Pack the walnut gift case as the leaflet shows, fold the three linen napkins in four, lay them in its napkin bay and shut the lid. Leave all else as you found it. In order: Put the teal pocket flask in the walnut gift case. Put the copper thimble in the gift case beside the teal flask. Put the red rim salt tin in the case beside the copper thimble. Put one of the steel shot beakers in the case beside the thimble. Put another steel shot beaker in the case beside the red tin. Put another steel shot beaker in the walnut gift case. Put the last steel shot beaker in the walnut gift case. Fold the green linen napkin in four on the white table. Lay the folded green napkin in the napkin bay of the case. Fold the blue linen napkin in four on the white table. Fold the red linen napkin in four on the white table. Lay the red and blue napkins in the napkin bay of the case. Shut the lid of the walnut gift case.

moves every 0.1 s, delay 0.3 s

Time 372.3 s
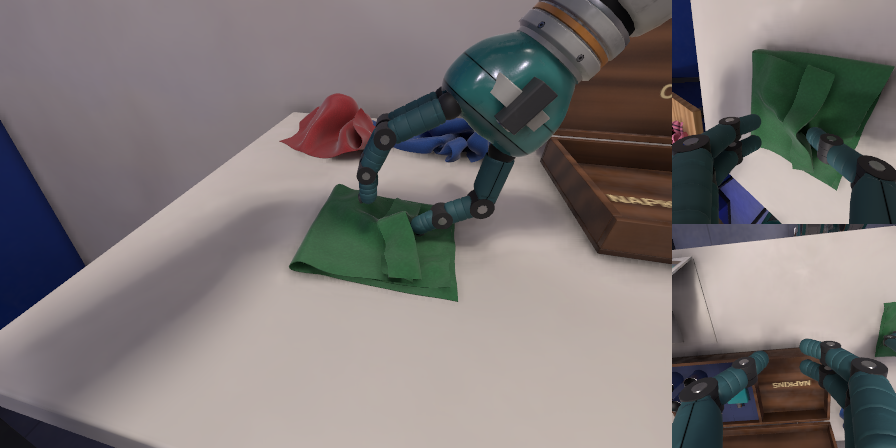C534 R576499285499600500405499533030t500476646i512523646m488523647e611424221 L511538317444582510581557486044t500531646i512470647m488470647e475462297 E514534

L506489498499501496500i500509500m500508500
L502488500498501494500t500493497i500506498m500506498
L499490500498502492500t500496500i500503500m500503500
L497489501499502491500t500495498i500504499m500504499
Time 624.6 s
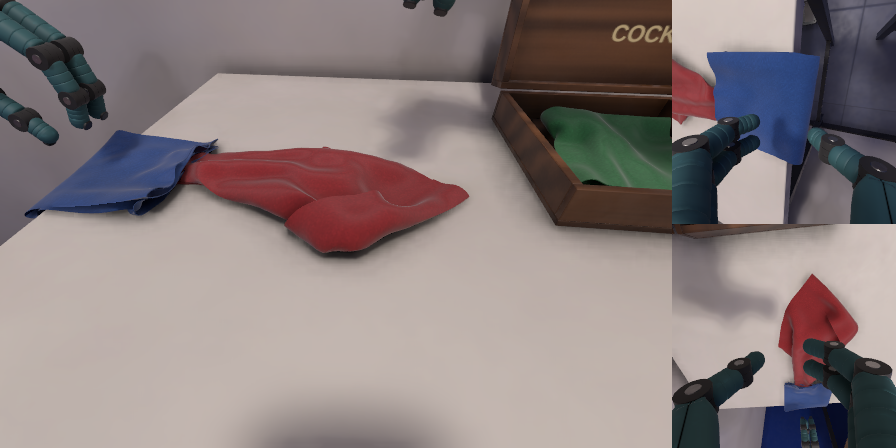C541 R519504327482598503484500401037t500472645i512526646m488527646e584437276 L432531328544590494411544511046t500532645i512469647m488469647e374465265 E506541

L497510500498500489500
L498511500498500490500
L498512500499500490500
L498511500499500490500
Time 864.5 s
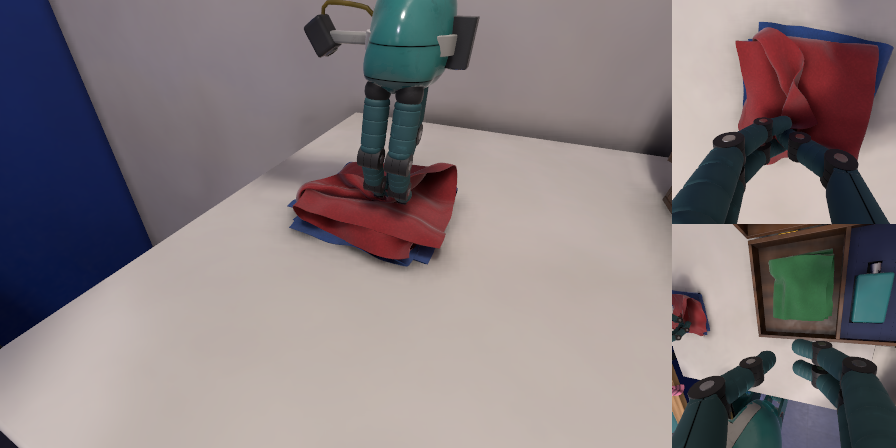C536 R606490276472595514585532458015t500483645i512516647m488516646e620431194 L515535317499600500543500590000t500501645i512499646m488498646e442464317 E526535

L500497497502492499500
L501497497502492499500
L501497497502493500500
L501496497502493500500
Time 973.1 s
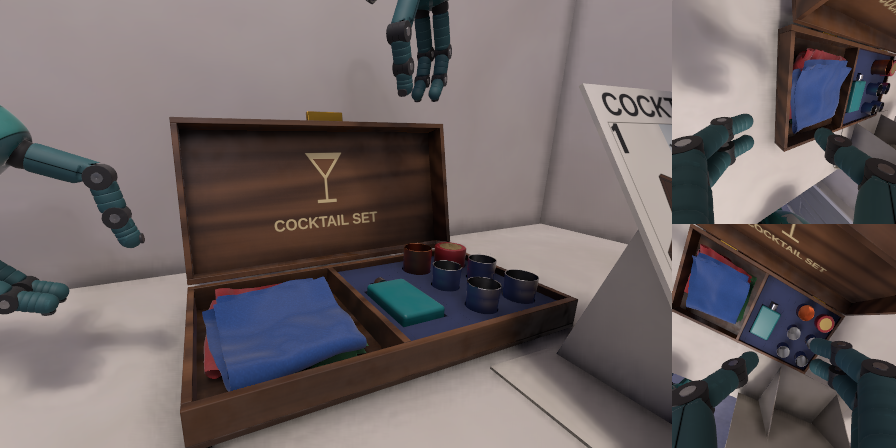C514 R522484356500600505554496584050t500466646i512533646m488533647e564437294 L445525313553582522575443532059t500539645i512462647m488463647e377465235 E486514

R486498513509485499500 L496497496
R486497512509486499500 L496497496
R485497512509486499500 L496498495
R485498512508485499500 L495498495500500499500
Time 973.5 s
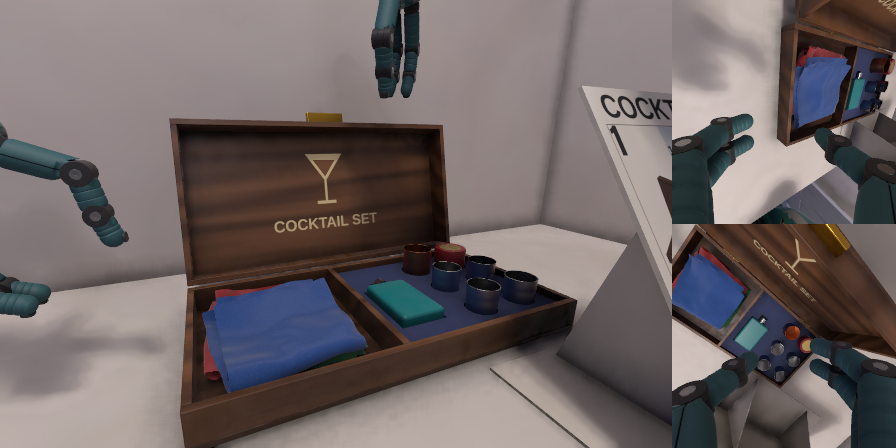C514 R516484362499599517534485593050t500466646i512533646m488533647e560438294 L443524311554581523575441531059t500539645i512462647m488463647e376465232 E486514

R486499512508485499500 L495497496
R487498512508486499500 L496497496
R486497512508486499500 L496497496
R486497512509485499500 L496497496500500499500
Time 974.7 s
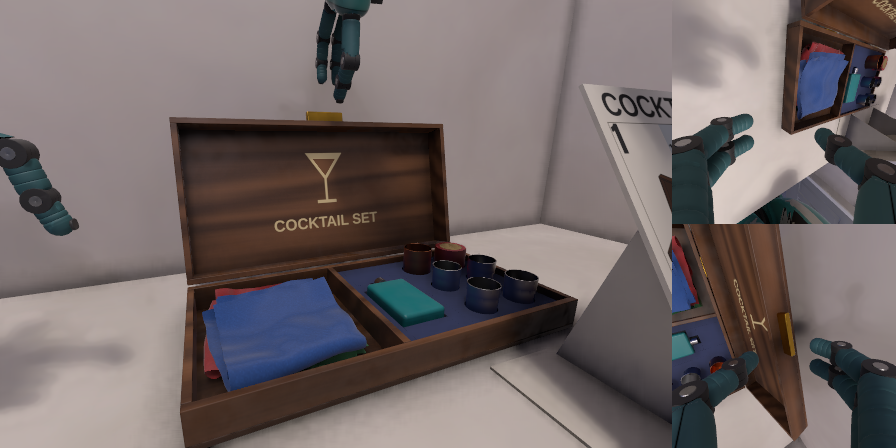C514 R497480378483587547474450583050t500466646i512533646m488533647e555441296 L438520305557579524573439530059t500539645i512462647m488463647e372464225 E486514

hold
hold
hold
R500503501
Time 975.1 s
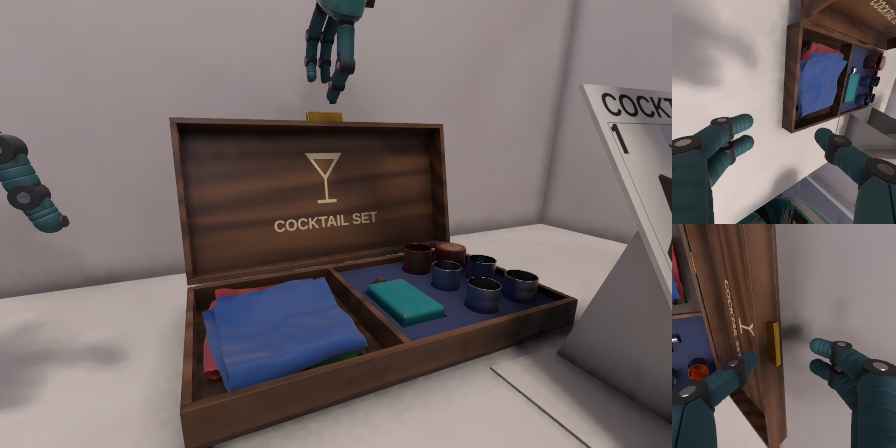C514 R495480380480585549467447578050t500466646i512533646m488533647e555442296 L437520305557579524573439530059t500539645i512462647m488463647e372464224 E486514

R500507501
R500511501
R500513501
R499514501
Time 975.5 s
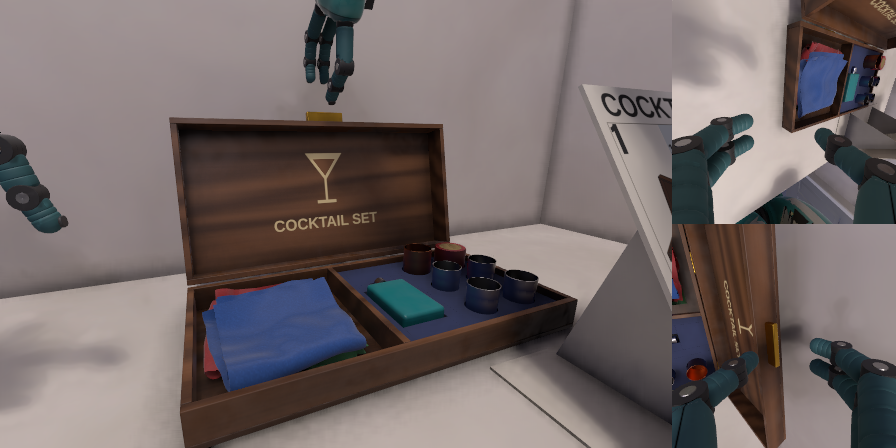C514 R495481381480585549467447578050t500466646i512533646m488533647e555442296 L437520305557579524573439530059t500539645i512462647m488463647e372464224 E486514

R499513501
R499512501
R500512500
R500511499
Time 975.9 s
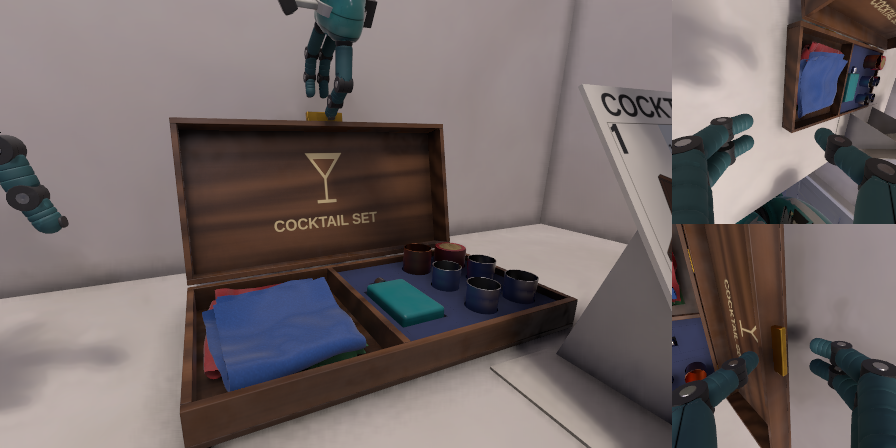C514 R495487381480585549467447578050t500466646i512533646m488533647e556445297 L437520305557579524573439530059t500539645i512462647m488463647e372464224 E486514

R500510499
R501508498e503499500
R501507498e504498499
R501506498
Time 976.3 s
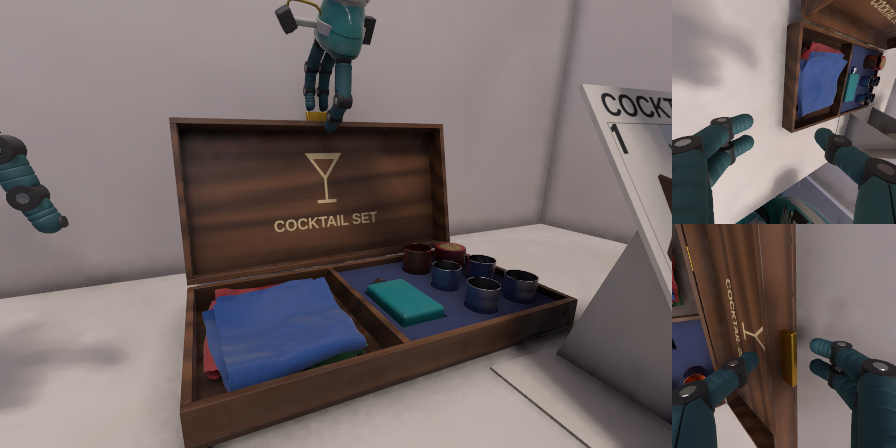C514 R495492381480585549467447578050t500466646i512533646m488533647e557446298 L437520305557579524573439530059t500539645i512462647m488463647e372464224 E486514

R501507498
L500499500
hold
hold
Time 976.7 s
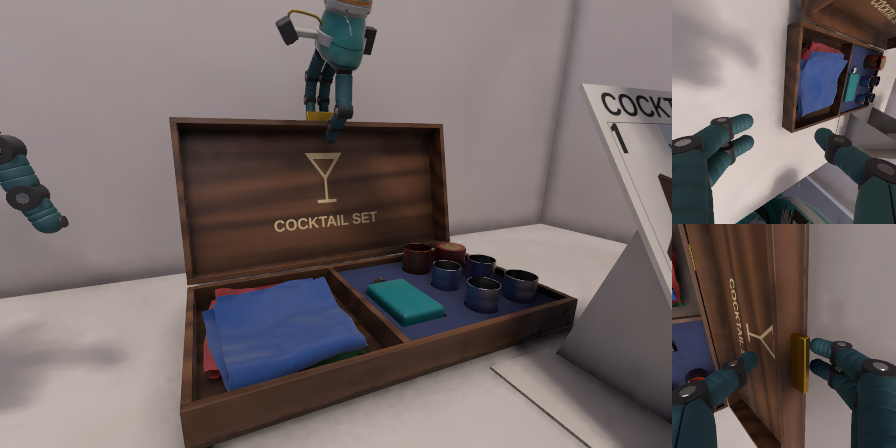C514 R495495380480585549468447578050t500466646i512533646m488533647e559446298 L437520305557579524573439530059t500539645i512462647m488463647e372464224 E486514

hold
R500499499t500505500i500495500m500494500
R500498499
R500497499t500505500i500495500m500494500
R501496498499500500500t500502499i500499500m500498499
R501496496498500499500t500508498i500495499m500494498
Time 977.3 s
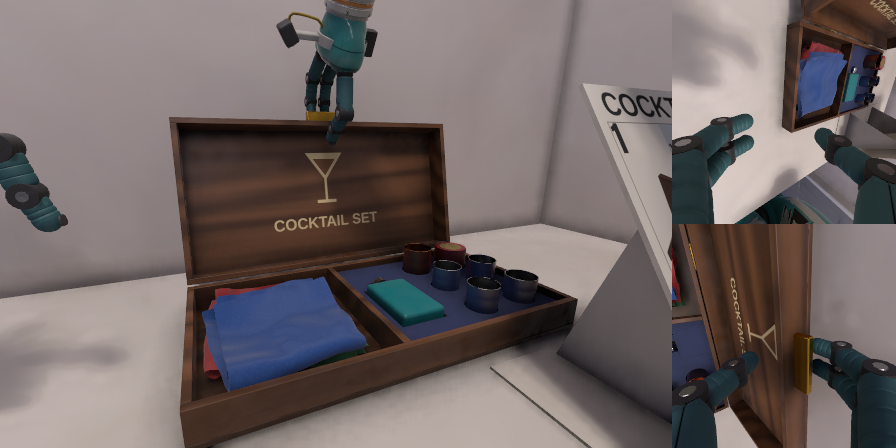C514 R495494380480585549467447578045t500469646i512531647m488531647e559446298 L437520305557579524573439530059t500539645i512462647m488463647e372464224 E486514

R502496495497500498500t500513496i500491498m500490497
R502496494496500498500i500491498
R503496492496500499500t500495502i500500501m500501501
R504496491496500498500t500491503i500503501m500504501
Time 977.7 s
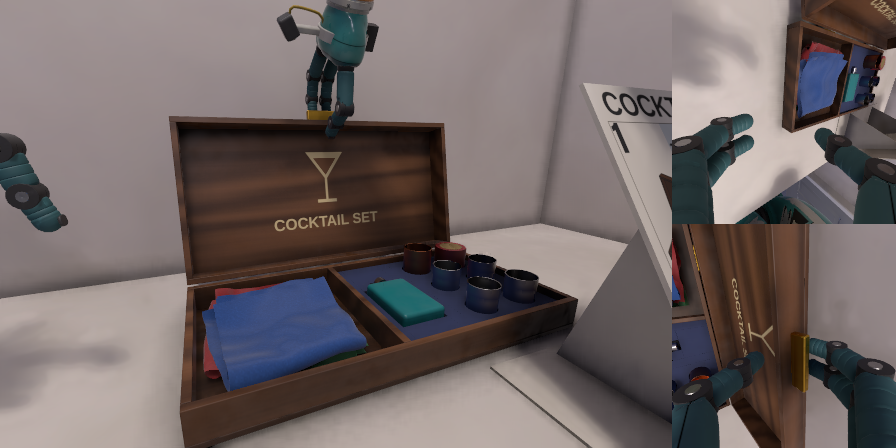C514 R496493379481586547467449579034t500475644i512527646m488526646e558445297 L437520305557579524573439530059t500539645i512462647m488463647e372464224 E486514

R505496489495500498500t500491503i500503501m500504501
R505496489495500498500t500497501
R505496489495500498500
R505496489495500498500
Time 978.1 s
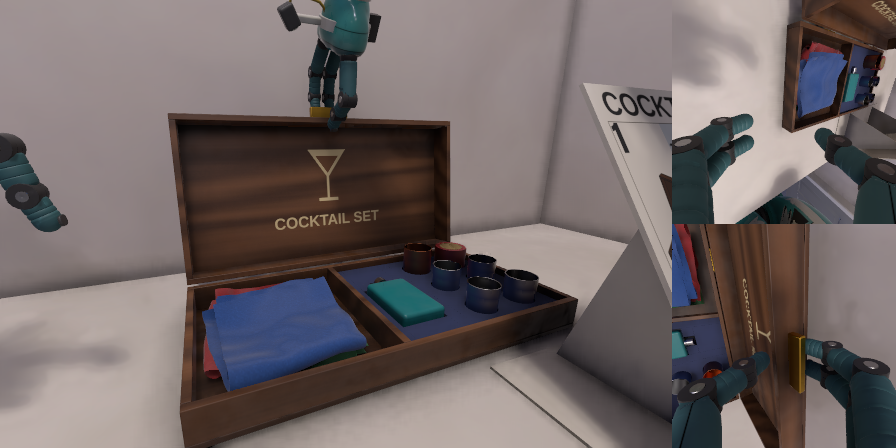C514 R497492375483589542466455582035t500474645i512526647m488526647e558444297 L437520305557579524573439530059t500539645i512462647m488463647e372464224 E486514

R505496490495500498500
R504497490496500498500m500499500
R504498491497500498500
R503499493497500499500i500498500m500498500
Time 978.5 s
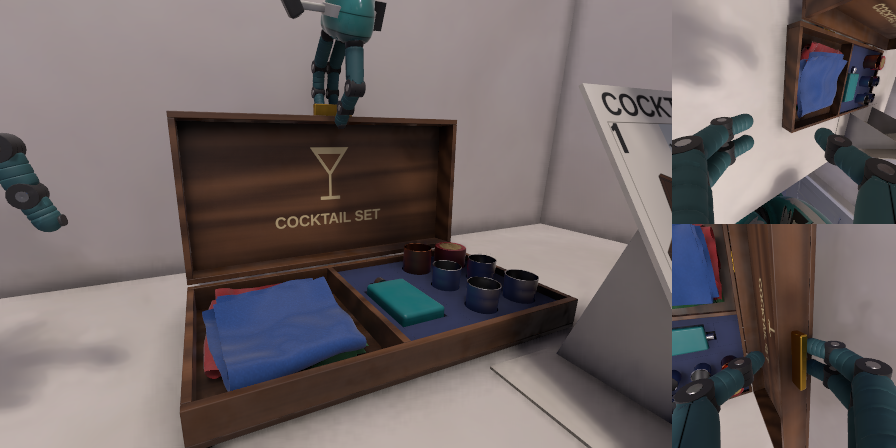C514 R499490370485593535464462585039t500472646i512527647m488528647e559442296 L437520305557579524573439530059t500539645i512462647m488463647e372464224 E486514

R502499495
hold
R501500499i500498499
hold
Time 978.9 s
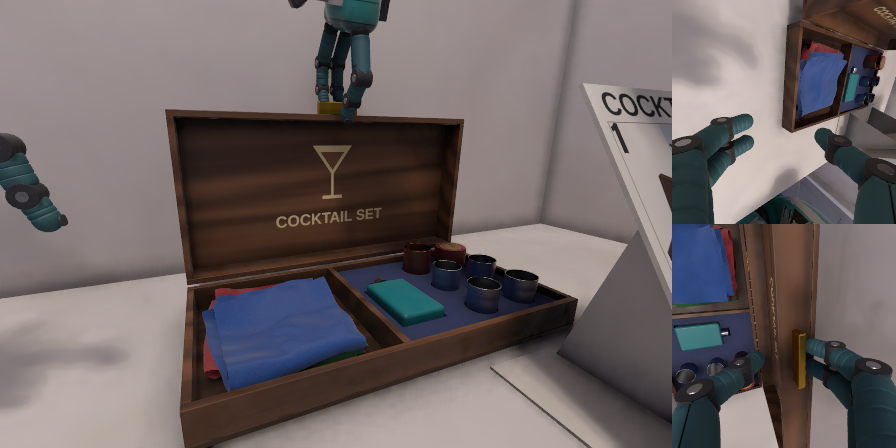C514 R501489367487594530464467587038t500472646i512527647m488527647e560442296 L437520305557579524573439530059t500539645i512462647m488463647e372464224 E486514

Ri500498499m500498499
R500500500499500499500t500505500i500499500m500495500
R500499500498500499500t500513500m500487500
R500498500497500498500t500505500m500499500
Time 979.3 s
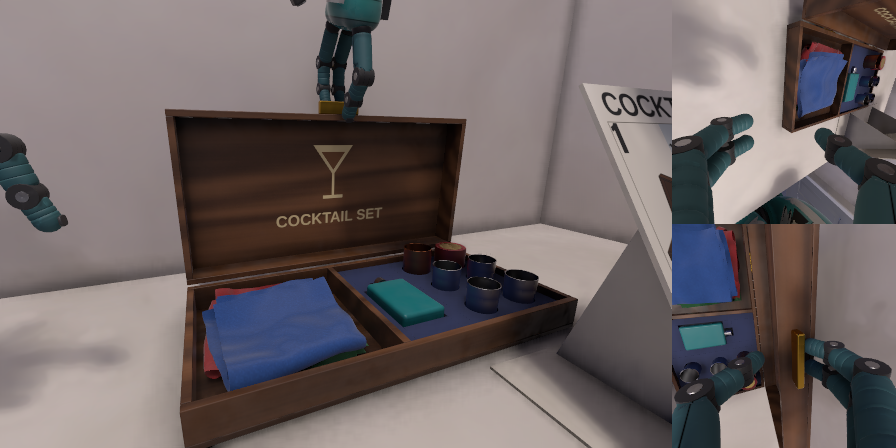C514 R501489366487594530464467587037t500472646i512526647m488526647e560441296 L437520305557579524573439530059t500539645i512462647m488463647e372464224 E486514

R500497499496500498500t500504498i500495499m500497498
R500497498496500498500t500509495i500489497m500493496
R501498497496500499500t500523489i500478493m500480493
R502499496496500499500t500521491i500480494m500480494
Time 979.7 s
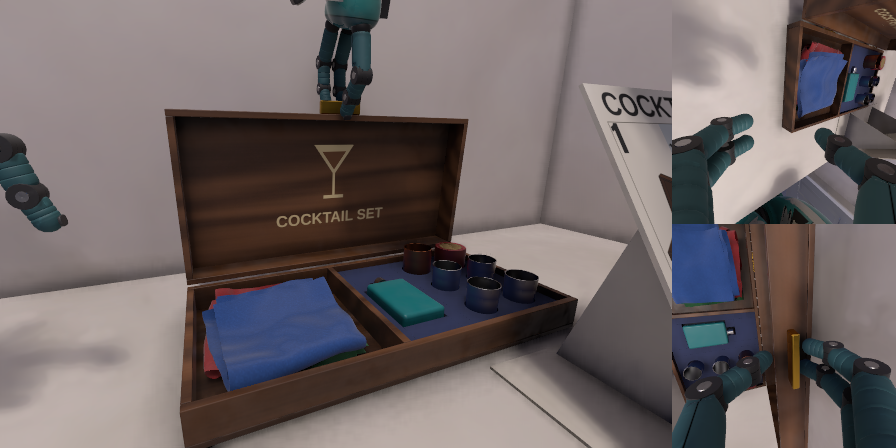C514 R501489366489596527463471588026t500480646i512525647m488521647e557442296 L437520305557579524573439530059t500539645i512462647m488463647e372464224 E486514

R502499496497500498500
R503498495t500512494i500488496m500487495
R503499494499501499500t500514494i500487496m500487495
R504499493t500514493e508493497
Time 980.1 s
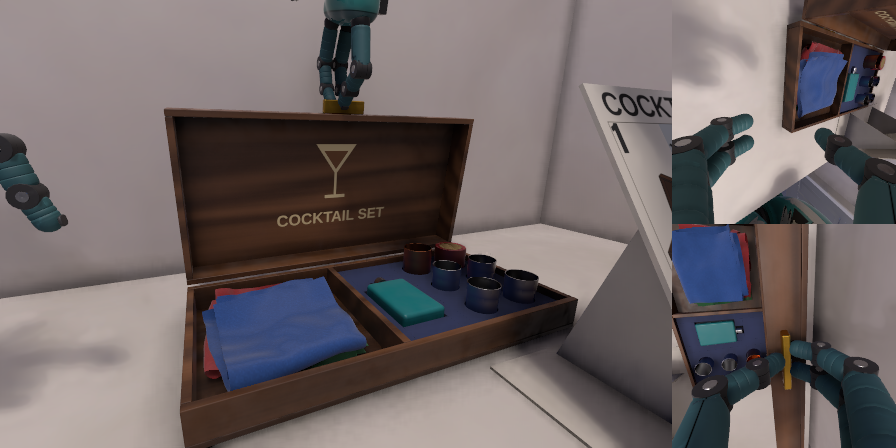C514 R501488365491597521462477590003t500492641i512512644m488512644e554442296 L437520305557579524573439530059t500539645i512462647m488463647e372464224 E486514

R504499491501500501500t500515493m500487495
R505500489502500501500
R506501487503500501500t500513494i500489496m500488496
R507502486504500502500t500511495i500490496m500490496
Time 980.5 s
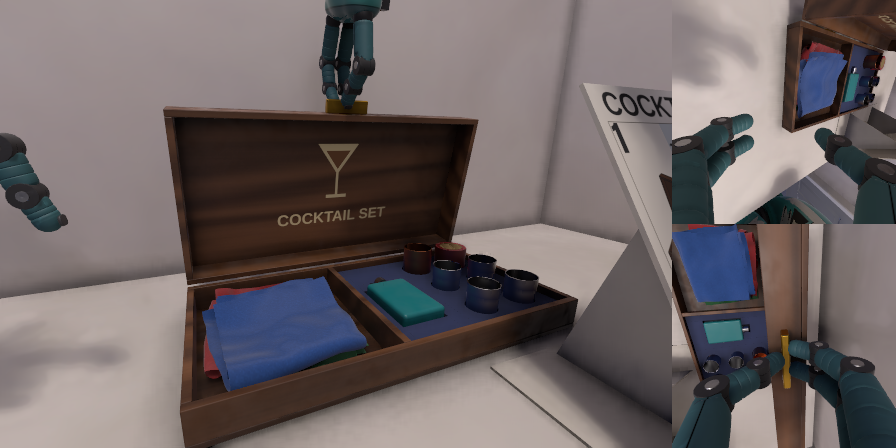C514 R502488362492598520463478590003t500492642i512512645m488512645e558440295 L437520305557579524573438530059t500539645i512462647m488463647e372464224 E486514

R507503485505500503500t500509496i500492497m500491497
R507503485506500503500t500508496i500493497m500493497
R507504484507500503500t500506497i500495498m500494498
R507505484507500503500t500505497m500495498
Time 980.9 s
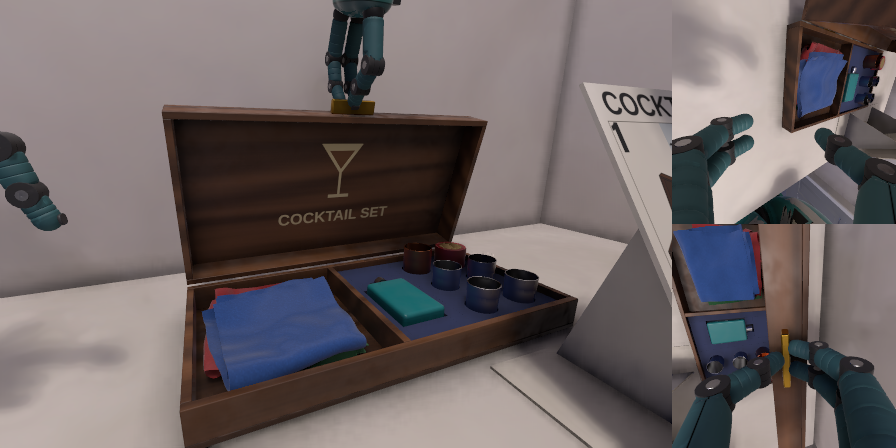C514 R505488357489596526463472589003t500492643i512512645m488511645e569437294 L437520305557579524573438530059t500539645i512462647m488463647e372464224 E486514

R507505485506499503500t500505498i500496499m500496499
R506505486506499503500t500506498m500495499e520495491
R505505488505500502500
R504504490504500502500
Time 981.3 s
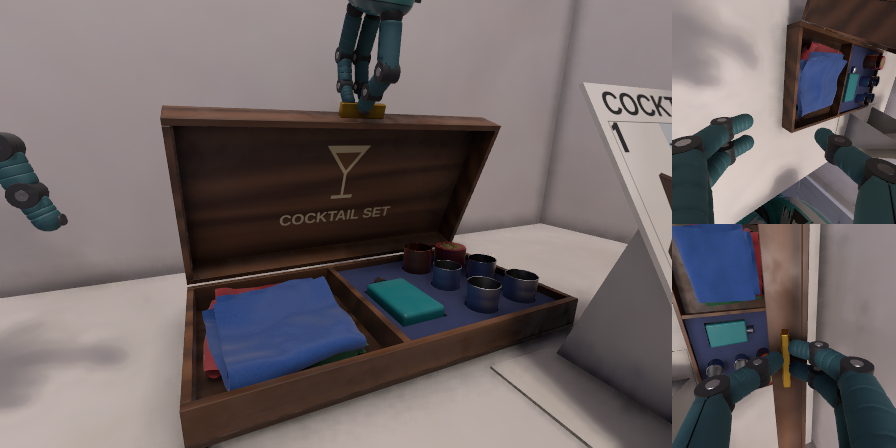C514 R508490350485592536465461585004t500491643i512512645m488512645e581435290 L437520305557579524573438530059t500539645i512462647m488463647e372464224 E486514

R503503494t500505498i500496499m500496498
R502501497501500501500t500503499i500497500m500497499
Rt500502500i500498500
R500500500t500501500i500499500m500498500
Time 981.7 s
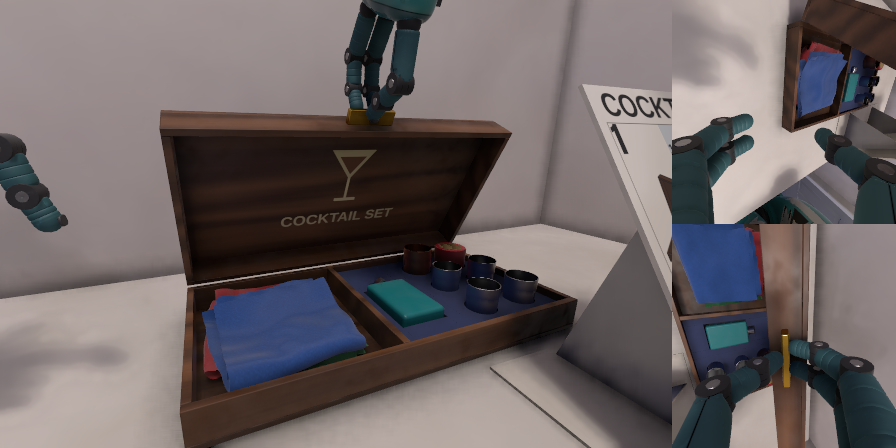C514 R509492346482589543466454582004t500491643i512512645m488512646e586434288 L437520305557579524573438530059t500539645i512462647m488463647e372464224 E486514

Rt500501500m500499500
Rt500499500i500501500m500500501
Rm500500499
R499500501501500500500t500501500i500499500m500499500
R499499502t500501500i500501500m500501500
R500499501502500501500t500499500i500502500m500502500
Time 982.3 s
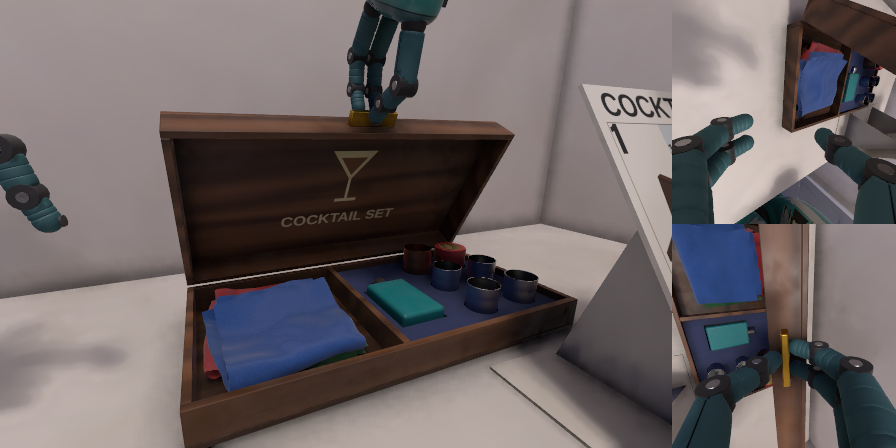C514 R510493345482588543466453582007t500489644i512513646m488513647e586434288 L437520305557579524573439530059t500539645i512462647m488463647e372464224 E486514

R500500500502500501500t500497500i500504500m500504500
R501501498502500501500t500496500i500505500m500505500
R501502496502500500500t500487500i500512500m500512500
R502502495503500500500t500479500i500519500m500519500
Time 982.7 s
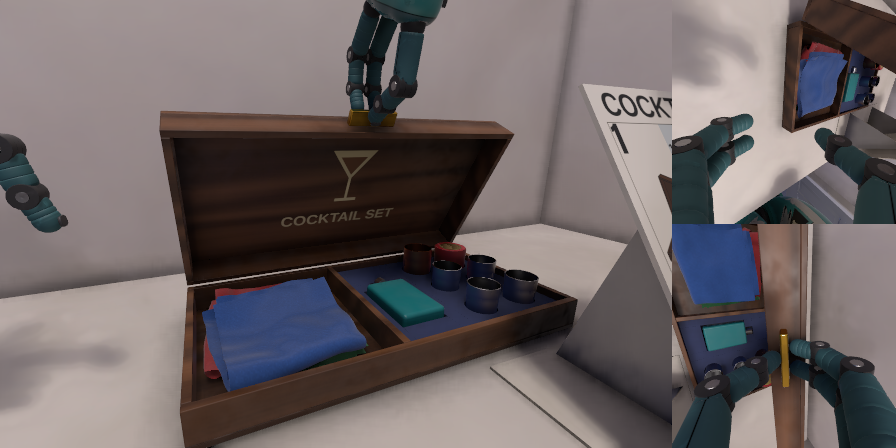C514 R510492346481587545467451580010t500488645i512515646m488514646e587434287 L437520305557579524573439530059t500539645i512462647m488463647e372464224 E486514

R502503494t500473500i500525500m500525500
R502504494502500500500t500475500i500524500m500524500
R502504494502501499500t500483500i500516500
R502505493
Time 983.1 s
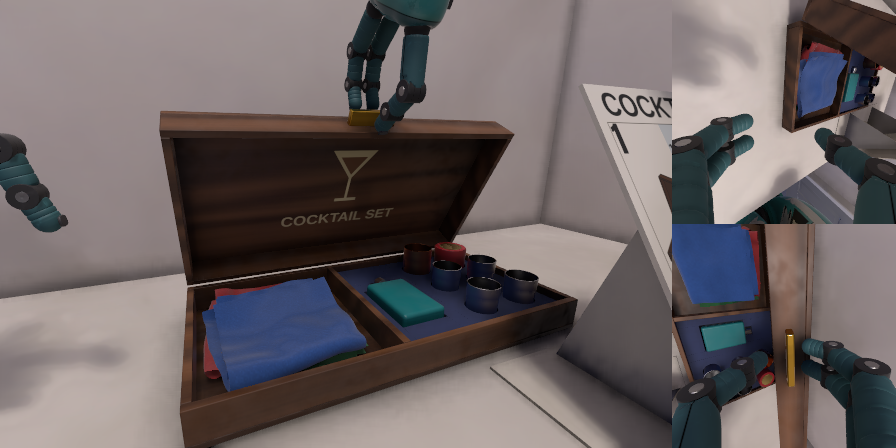C514 R510493344481585548467448579049t500467645i512533647m488533647e589434286 L437520305557579524573438530059t500539645i512462647m488463647e372464224 E486514

R502505493501500498500
R502506492501500498500
R502506492501501498500
R502507492501501498500
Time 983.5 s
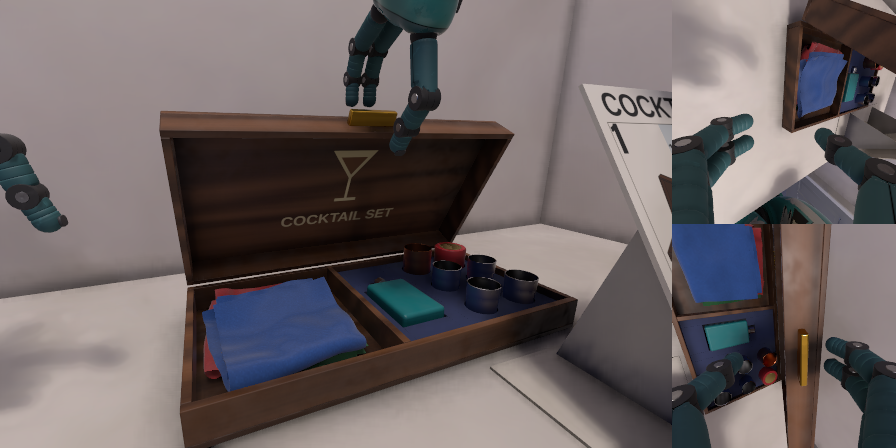C514 R511495341483585550466447578081t500450645i512549647m488548647e590434286 L437520305557579524573439530059t500539645i512462647m488463647e372464224 E486514

R501508492501500498500
R502508493501500498500
R502509493500501498500
R502509493500501498500e496497500
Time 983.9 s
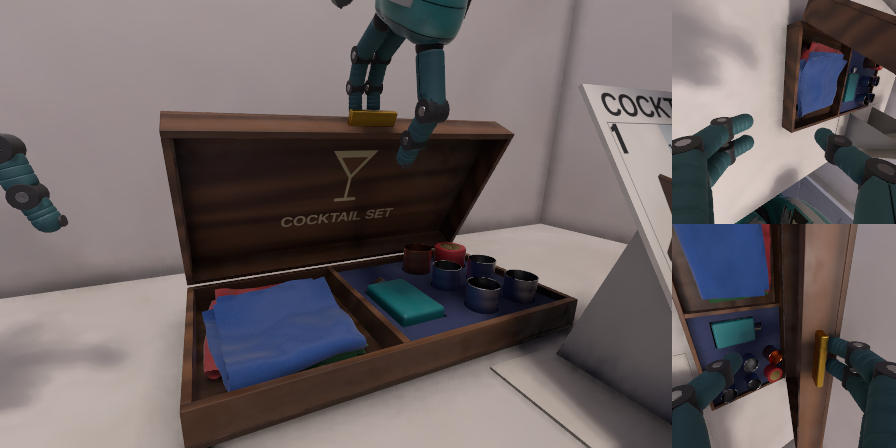C514 R512498338486584552465447577082t500450645i512549647m488548647e590434286 L437520305557579524573439530059t500539645i512462647m488463647e372464224 E486514

R501510492501501497500
R501512493
R500513494499500497500i500496501
R500514496499500497500
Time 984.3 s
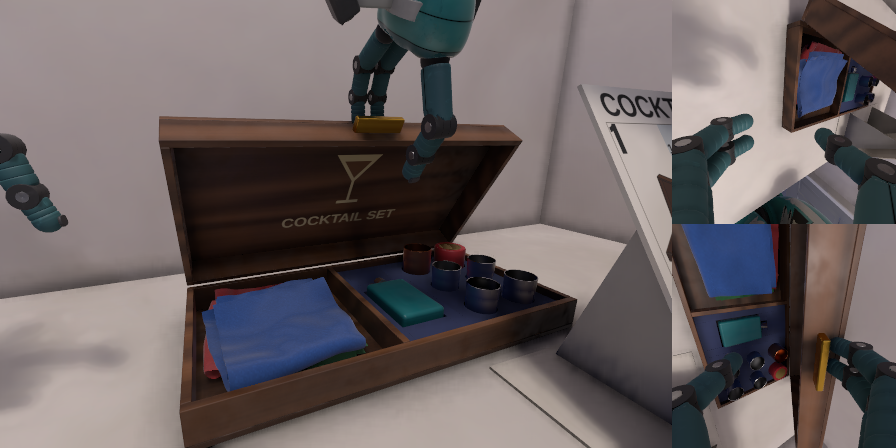C514 R513501335489583554465446577083t500450645i512552646m488549647e589433286 L437520305557579524573439530059t500539645i512462647m488463647e372464224 E486514

R499515497498500496500i500493502
R498515498i500492502
R498516500497500496500i500490502
R497515501i500489503
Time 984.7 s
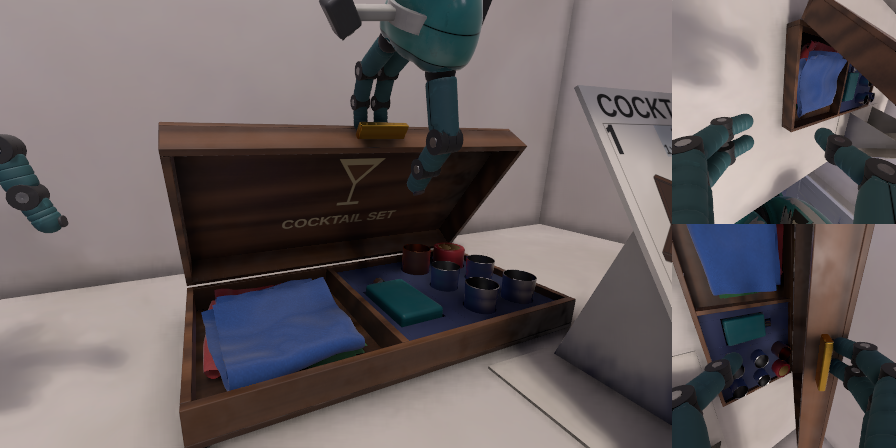C514 R517504332491582557466444575085t500450645i512554645m488550646e592434286 L440521304557579524573439530059t500539645i512462647m488463647e375465224 E486514

R497515501i500488503m500497500
Ri500487503
Ri500486504
Ri500485504m500496500
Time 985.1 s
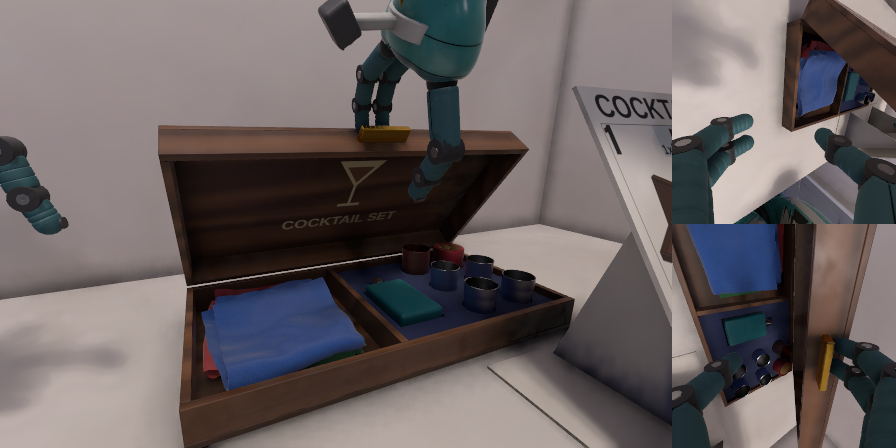C514 R517505331491580559467442574086t500450645i512555645m488551646e591435286 L440521305557579524573439530059t500539645i512462647m488463647e374465225 E486514

Ri500484504
R497511503t500502501i500487503m500498501
R498501503496498497500t500510500i500484501m500500501
R499490504498497499500i500486501m500501500
R499487505497498499500i500487500
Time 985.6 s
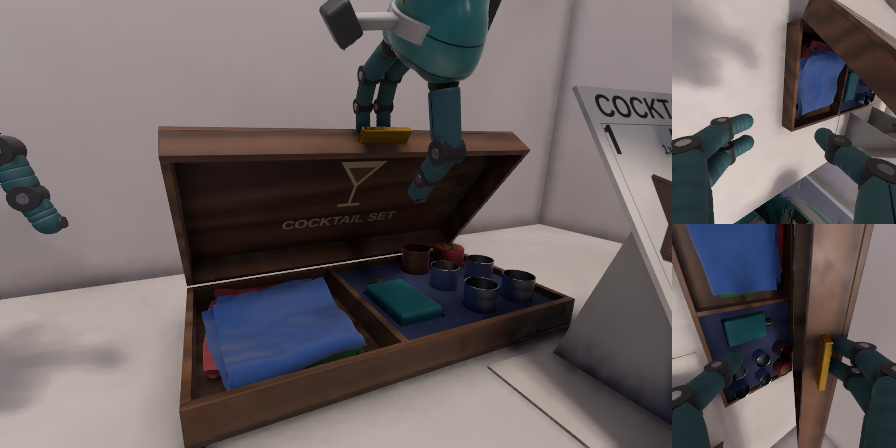C514 R517505331491580559467442574083t500450645i512552646m488549646e592435286 L440521305557579524573439530059t500539645i512462647m488463647e374465225 E486514

R499487504496500498500t500504500i500488500
R498490504495500498500t500507500i500488500
R497492506494500498500t500511500i500495500
R497493508493500499500t500507500m500499500
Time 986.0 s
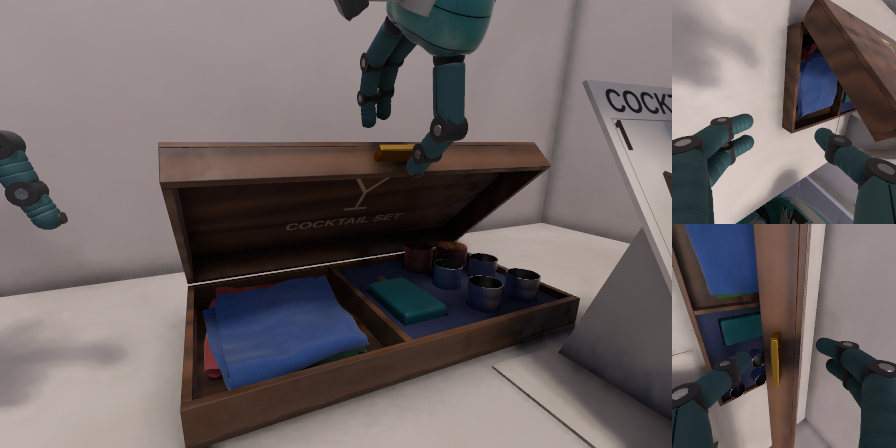C514 R517496331490582557466444575066t500460645i512536647m488550647e593429284 L440515305557579524573438530059t500539645i512462647m488463647e374460224 E486514

R497494509492500499500t500505499i500495499m500492500
R498496509492500498500t500503500i500497500m500497500e491497502
R498499509493500498500m500490500
R497501509493500499500m500488500
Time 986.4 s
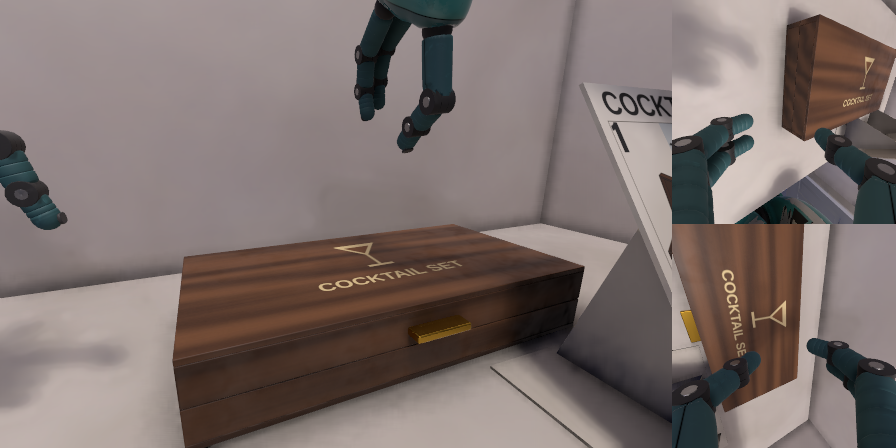C514 R513496335491587548464452580053t500469645i512529646m488548647e588432285 L437519305557579524573439530059t500539645i512462647m488463647e372463224 E486514

R497503509493500499500m500488500
R497503508494500499500m500488500
R498504507494500499500t500507499i500495499m500497500
R498504506495500500500t500515496i500489497m500492498
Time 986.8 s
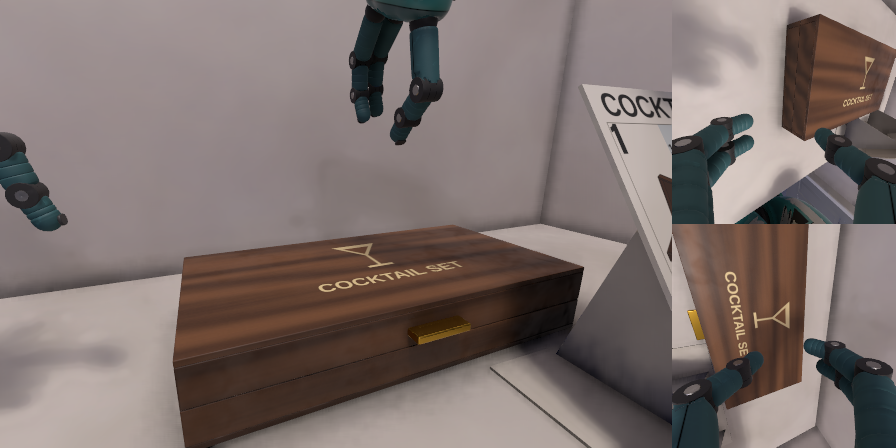C514 R512496338493592538463462585043t500471645i512527647m488536647e584432287 L437520305557579524573439530059t500539645i512462647m488463647e372464224 E486514

R498503505496500500500t500501500i500499500m500498500
R499502503497500499500t500494501i500505501m500497500
R500502502498500499500t500491502m500499501
hold
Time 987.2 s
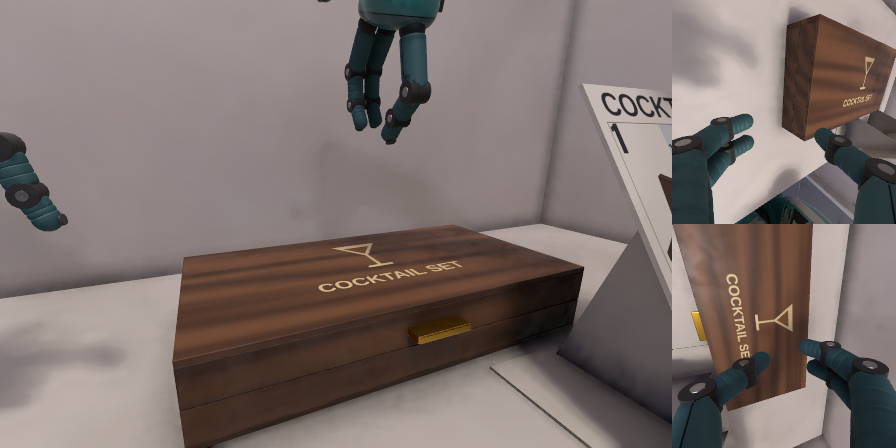C514 R511497341493595531463469587027t500481643i512520645m488528646e581434289 L437520305557579524573439530059t500539645i512462647m488463647e372464224 E486514

hold
hold
R500499499t500491500i500509500m500508500 L499499498t500508500i500492500m500491500
R499496497t500483500i500517500m500517500 L498497496t500517500i500483500m500483500
R499494496t500476500i500524500m500524500 L497495495t500519500i500481500m500481500
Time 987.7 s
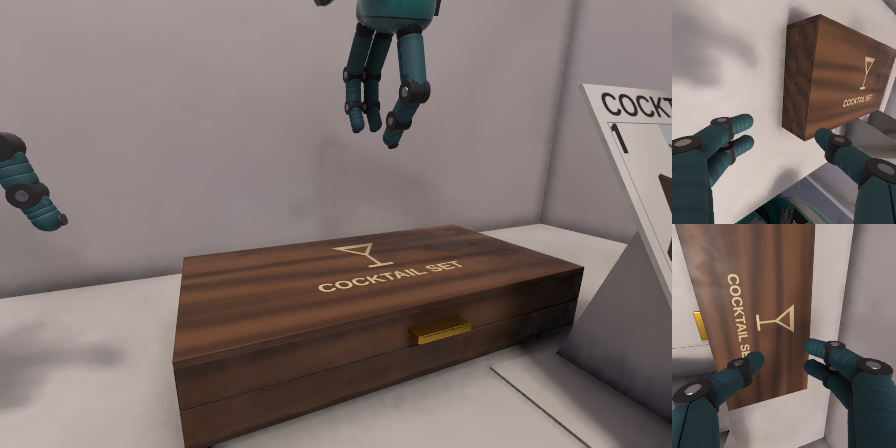C514 R511497341494595529462470588038t500472645i512527646m488527647e580434290 L437520305557579524573439530059t500539645i512462647m488463647e372464224 E486514

R499493496 L496494494
R499493496 L495493494499500501500t500506500
R499492496 L496493494
R499493496 L496494494
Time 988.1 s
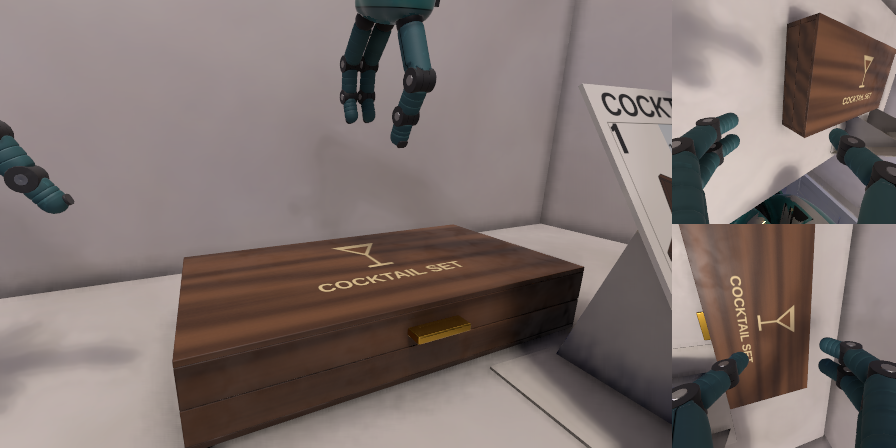C514 R510495340494595529463470588082t500450646i512549647m488549647e580433289 L436518303557579524573438530097t500557645i512444647m488444647e371463221 E486514

R499493496m500501500 L496494494
R499493496 L496493494500500501500
R499492496 L496493494
R499492496 L496494494
